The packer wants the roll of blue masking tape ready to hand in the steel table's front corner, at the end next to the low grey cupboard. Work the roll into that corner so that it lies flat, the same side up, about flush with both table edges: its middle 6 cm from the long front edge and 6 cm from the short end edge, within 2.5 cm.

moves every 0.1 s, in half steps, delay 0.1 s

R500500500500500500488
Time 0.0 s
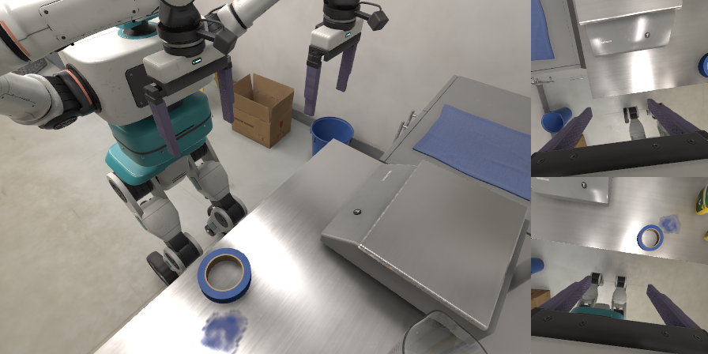C546 R472593368500600500433500426128e407540333 L540600409500600500434500425128e531544482

R500506489499498497500 L501498503
R497518471496496492476 L506496506
R495532447490494486500 L512492513
R495542424487490478464 L519488519
R494548415484486473500 L523482525
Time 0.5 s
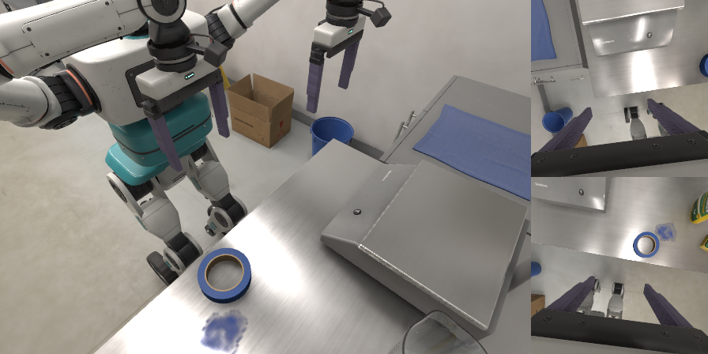C546 R471598360508600495436501423103e402543330 L542598411500600500434500425128e532544484

R494548415482486472488e417546464 L527480531
R497544420482486472500e416548472 L531478537
R497540425480486472488 L535476540
R495540424480486472500 L535476540
R496542422483486471500 L535476540
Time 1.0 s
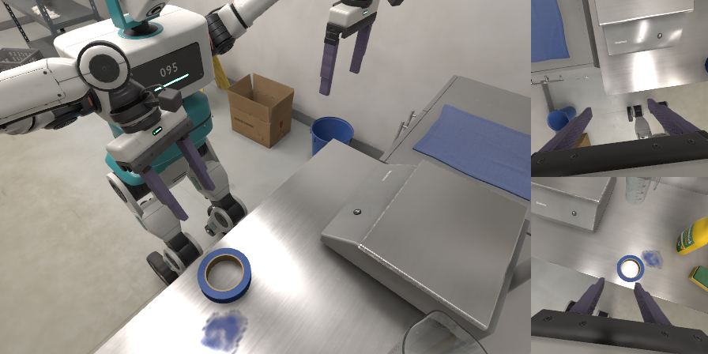C546 R470611337536591482448503414068e380557320 L550592420499600500434499425128e532546490

R498546423483486471500 L535476538e496498518
R502552424482486472500 L533478537e495496515
R508560431483488475500 L529480532
R515570440485490476500 L524484528
R518566455489492483500 L519488519
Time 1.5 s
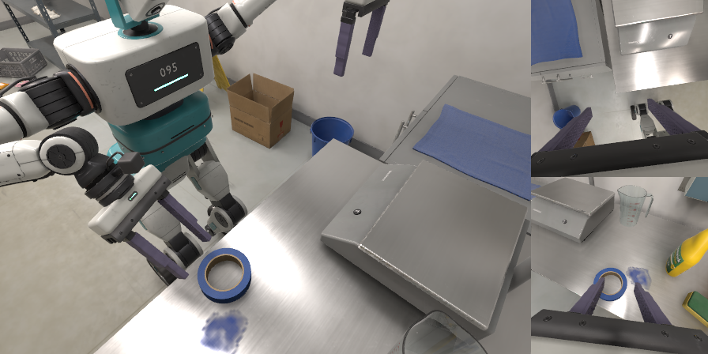C546 R471626317561575475461501408068e357577320 L559586430499600500434499425128e531546494

R513552475 L512492515
R510532489499500497500 L507496509
R505512498 L503498503
hold
hold
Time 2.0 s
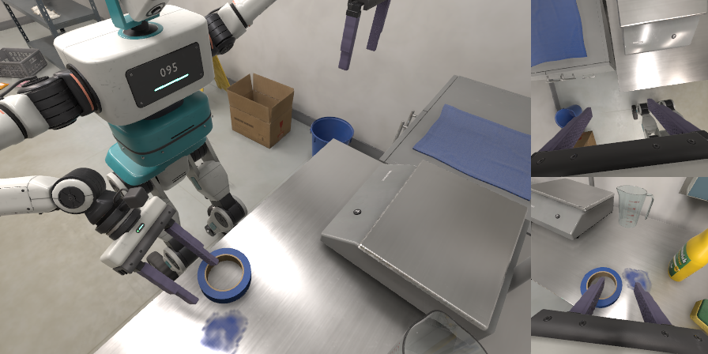C546 R474636312566571474464500407068e355582321 L562585433500600500434500425128e531546495

R501502498
R507516498
R514532497500502500500
R517544493e525498490
R519550494500500500472
R517540493
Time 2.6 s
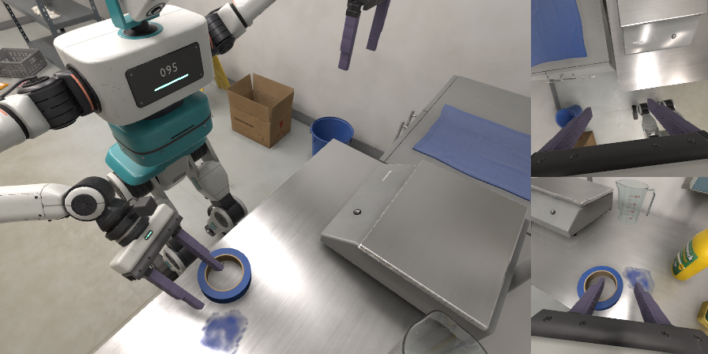C546 R476642311566571474463500407068e358583319 L562585433500600500434500425128e531546495

R510528497
R505512498
hold
hold
R500500500499500502460
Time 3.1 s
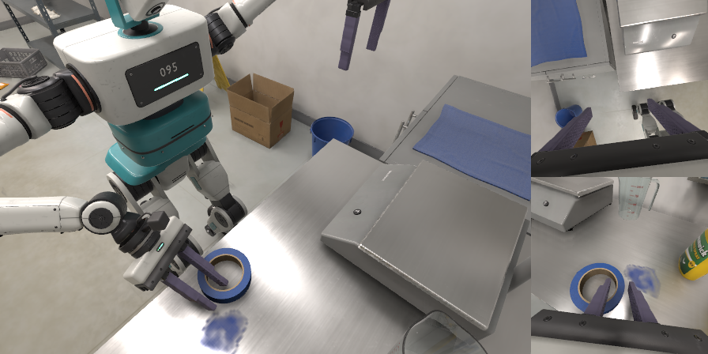C546 R479648310566570474463500407040e362584317 L562585433500600500434500425128e531546495

hold
hold
hold
R500496500
R500480500
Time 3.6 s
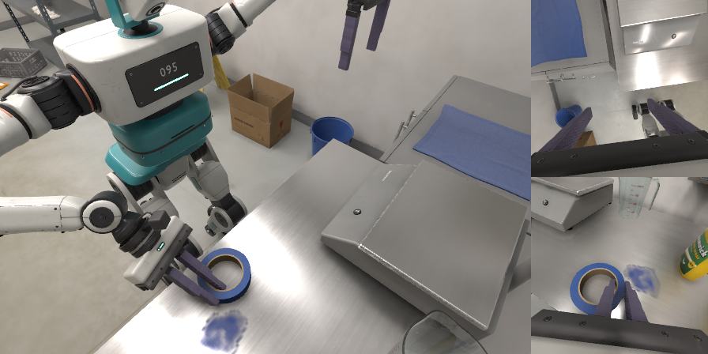C546 R479648310565571473463499407021e362583317 L562585433500600500434500425128e531546495

R500462500
R499454502
R500456500
R500474500
hold
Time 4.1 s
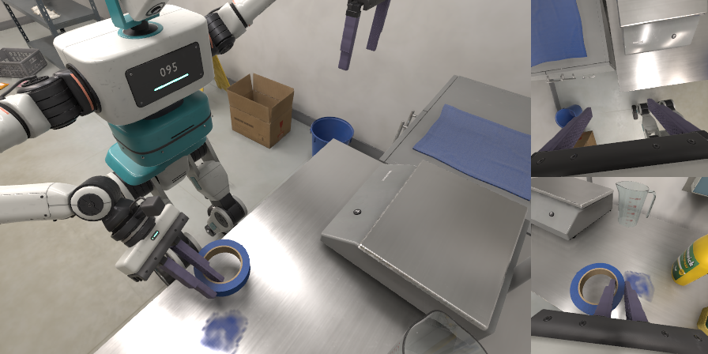C546 R479638310565571473463499407021e361581318 L562585433500600500434500425128e531546495

R500498500501500498500
hold
R501500503
R514500514500498500500
R531500532500494500500
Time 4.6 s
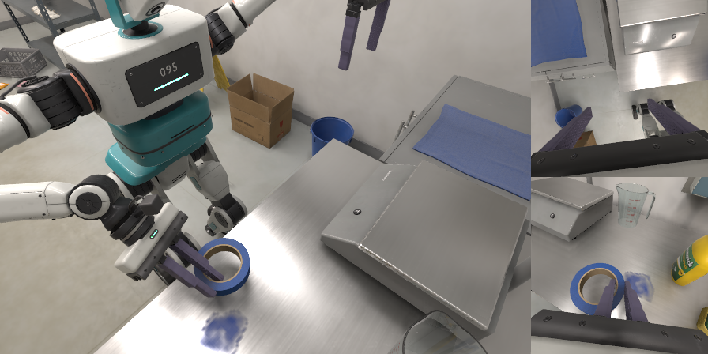C546 R479638311566571474463500407020e361581318 L561585433500600500434500425128e531546495

R551498554500490500500e560484486
R565498572500486500500e576478485
R574498579500482500500
R575498582503480499500
R574498584503480499500
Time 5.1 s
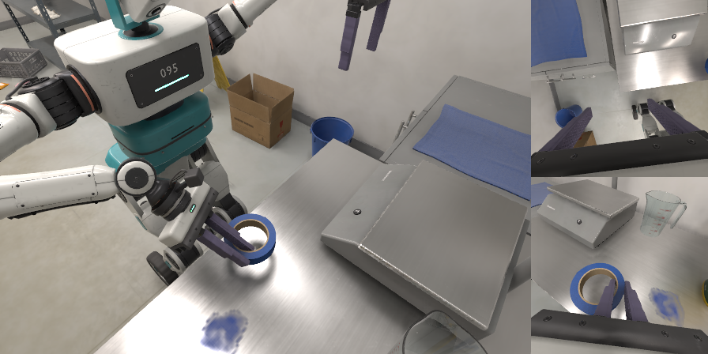C546 R494638326568571480473499404020e378577315 L562585433500600500434500425128e531546495

R573498581501480498500 L500500500
R575498582501478498500e587490508
R574498584501478498500e586488514
R572496583500478500500
R572498583500478500500
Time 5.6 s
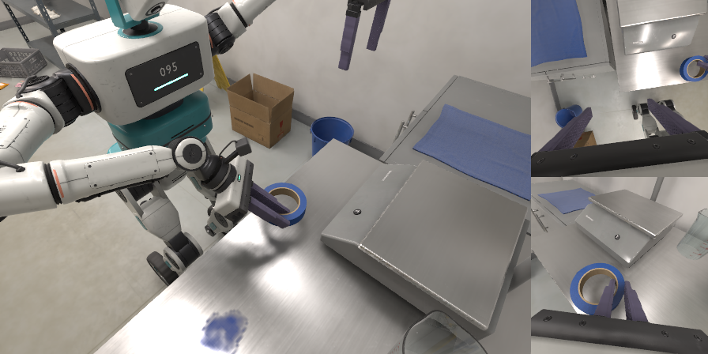C546 R517638351571571496495500400020e403574316 L562585433500600500434500425128e531546495

R573498581501478498500
R573498581501478498500
R573496581501478498500
R573496581501480498500
R571498581501482498500
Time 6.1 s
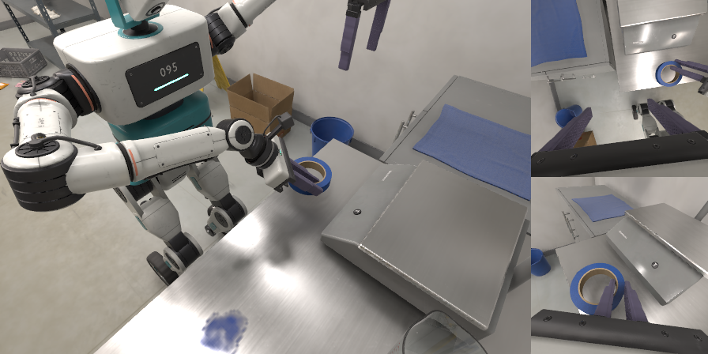C546 R537637374570571511516500401020e426574325 L562585433500600500434500425128e531546495

R573498581501482498500
R574498579501484498500
R572500577500486500500
R567506573500492500500
R559516561
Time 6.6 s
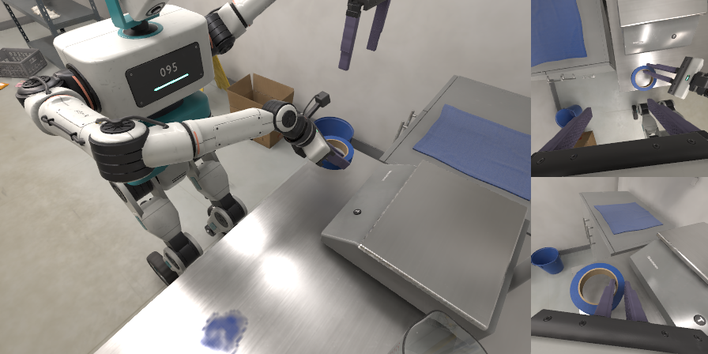C546 R557637396567571522531500405020e446578342 L562585433500600500434500425128e531546495

R541534540501500498500
R523546519
R509542505
R500530500
R498514499
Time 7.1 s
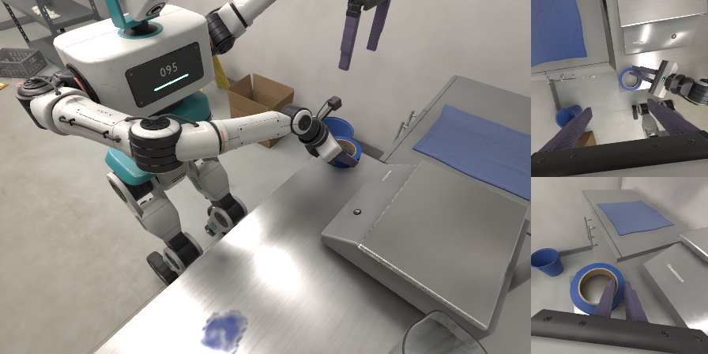C546 R565647405567570522531501405020e455585353 L562585433500600500434500425128e531546495

hold
hold
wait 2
R500500500500500500536
hold
hold
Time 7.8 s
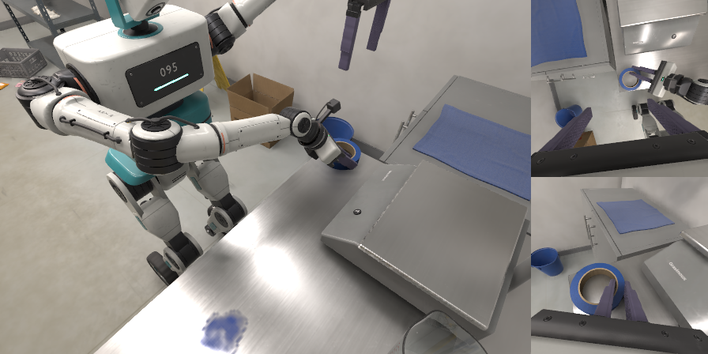C546 R565648405567570522531500405021e455586353 L562585433500600500434500425128e531546495

hold
hold
hold
R496490499e497486497
R491474497
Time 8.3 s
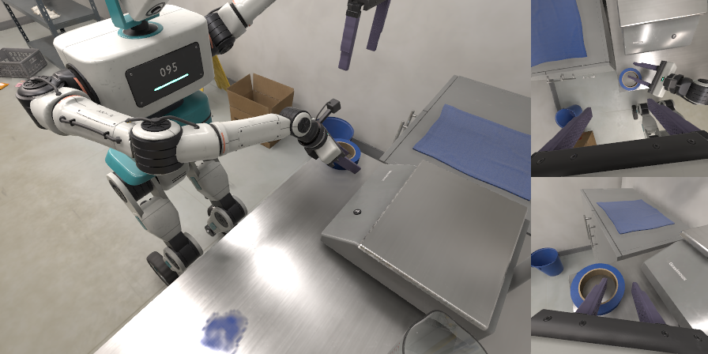C546 R565648405567570522531501405056e455586353 L562585433500600500434500425128e531546495

R481448493500500500540
R470424489500500500540
R464410487500500500540
R464408487500500500540
R467420490499500502540
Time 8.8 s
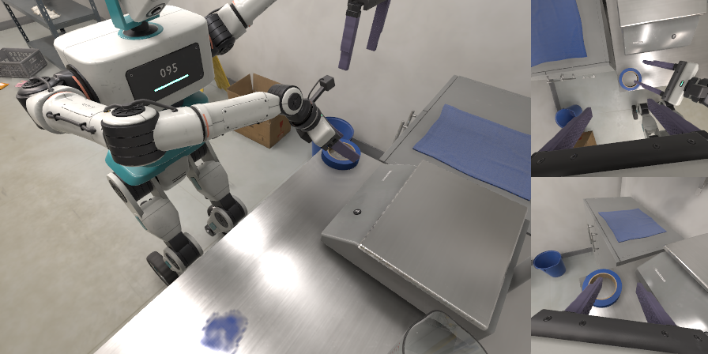C546 R558629402568570522531500405088e450575347 L562585433500600500434500425128e531546495

R475440493499500502531
R487464495
R496486499
hold
hold
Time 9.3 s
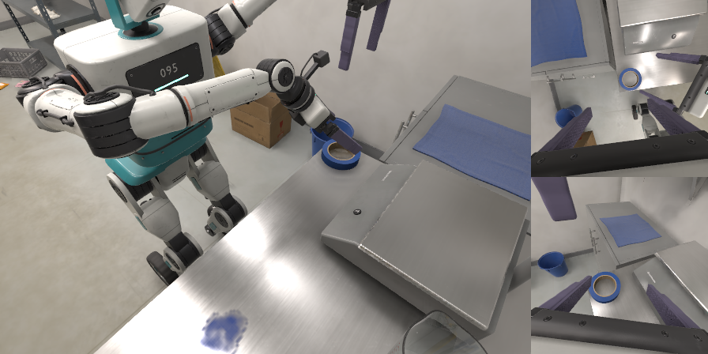C546 R553618401567571522531500405128e445567344 L562585433500600500434500425128e531546495

hold
hold
hold
hold
hold
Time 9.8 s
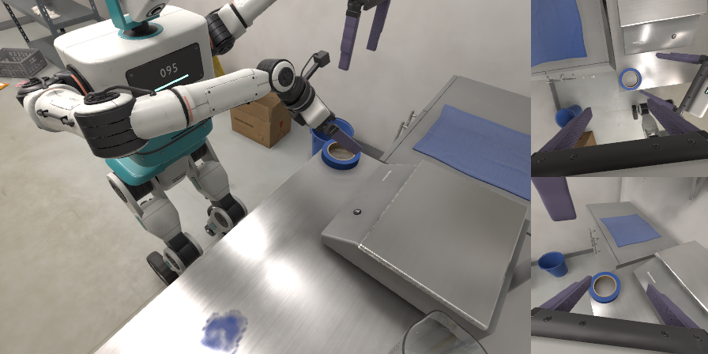C546 R553618401567571522531500405128e445568344 L562585433500600500434500425128e531546495

hold
hold
hold
hold
hold
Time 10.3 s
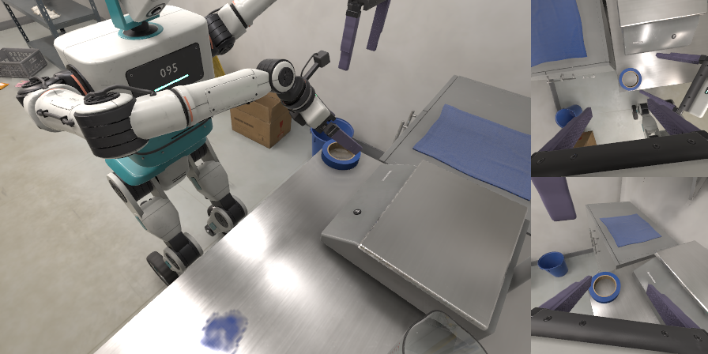C546 R553618401567571522531500405128e445568344 L562585433500600500434500425128e531546495

done
